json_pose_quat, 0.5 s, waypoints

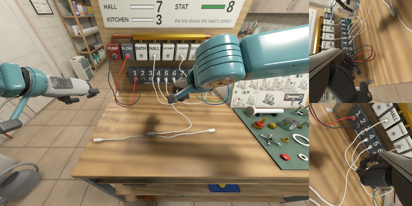R 488 -107 153, 6 -18 -98, 98 20 3, 0, tips 33 78 94, 28 110 121, 5 40 64. L 490 257 176, 51 31 -80, -52 85 0, 12, tips 18 -28 106, 17 -66 107, 6 -43 74. Base. Head 0 41. Camera 199 0 412, 75 0 -66, 0 -100 0
{"right": {"position": [0.488, -0.107, 0.153], "rotation": [0.081, 0.632, 0.769, -0.048], "gripper": 0.000, "thumb": [0.033, 0.078, 0.094], "index": [0.028, 0.110, 0.121], "middle": [0.005, 0.040, 0.064]}, "left": {"position": [0.490, 0.257, 0.176], "rotation": [0.301, -0.259, 0.914, 0.083], "gripper": 0.012, "thumb": [0.018, -0.028, 0.106], "index": [0.017, -0.066, 0.107], "middle": [0.006, -0.043, 0.074]}, "base": [0.000, 0.000, 0.000], "head": [0.001, 0.722]}

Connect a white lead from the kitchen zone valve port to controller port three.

{"right": {"gripper": 0.036, "thumb": [0.023, 0.010, 0.127], "index": [0.019, 0.106, 0.124], "middle": [0.006, 0.041, 0.070]}, "left": {"position": [0.490, 0.257, 0.177], "thumb": [0.017, -0.027, 0.107], "middle": [0.006, -0.044, 0.074]}}
